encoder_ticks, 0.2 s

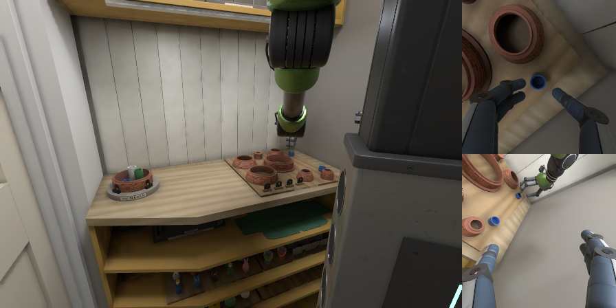R joints -26 4 135 10 -108 18, 532 12 1048, 86 38 -35, 42 -12 90, 126, tips 0 -75 146, 12 74 147, -12 74 147. L joints 6 46 55 12 -62 162, 789 278 896, 0 0 -100, 98 -18 0, 42, tips 0 30 146, 12 -29 146, -12 -29 147. Torso joints 585. Base. Camera -436 171 1239, 88 35 -32, 37 -93 0
1754,2098,3582,2160,821,2249,126,0,-75,146,12,74,147,-12,74,147,2118,2572,2671,2182,1341,3887,42,0,30,146,12,-29,146,-12,-29,147,585,0,0,2048

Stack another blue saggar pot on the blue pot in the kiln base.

1754,2098,3582,2160,821,2249,126,0,-75,146,12,74,147,-12,74,147,2119,2568,2651,2186,1364,3881,42,0,30,146,12,-29,146,-12,-29,147,585,0,0,2048
